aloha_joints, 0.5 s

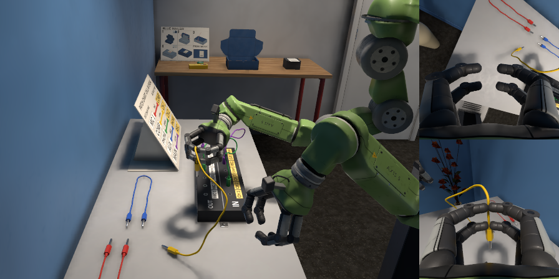R joints 17 -21 69 57 104 -96 41, 581 -98 241, 49 85 -21, 87 -48 8, 0, tips 18 -8 131, 18 6 132, -18 8 130, -18 -9 130. L joints -4 -47 80 97 45 -125 162, 460 166 210, 49 -5 -87, 34 -91 25, 23, tips 18 20 130, 18 -20 130, -18 -20 131, -18 20 131. Torso joints 713. Base. Camera 605 718 678, -7 -90 -43, -100 6 3
[-0.070, -0.825, 1.392, 1.696, 0.779, -2.174, 2.831, 0.19, 0.018, 0.020, 0.130, 0.018, -0.020, 0.130, -0.018, -0.020, 0.131, -0.018, 0.020, 0.131, 0.291, -0.365, 1.196, 0.988, 1.814, -1.681, 0.721, 0.00, 0.018, -0.008, 0.131, 0.018, 0.006, 0.132, -0.018, 0.008, 0.130, -0.018, -0.009, 0.130, 0.713, 0.000, 0.000, 0.000]

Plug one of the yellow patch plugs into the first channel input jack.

[-0.071, -0.822, 1.393, 1.692, 0.778, -2.174, 2.831, 0.19, 0.018, 0.020, 0.130, 0.018, -0.020, 0.130, -0.018, -0.020, 0.131, -0.018, 0.020, 0.131, 0.577, -0.572, 1.240, 1.067, 2.104, -2.015, 0.811, 0.00, 0.018, 0.003, 0.123, 0.018, -0.011, 0.120, -0.018, -0.007, 0.121, -0.018, 0.006, 0.121, 0.713, 0.000, 0.000, 0.000]
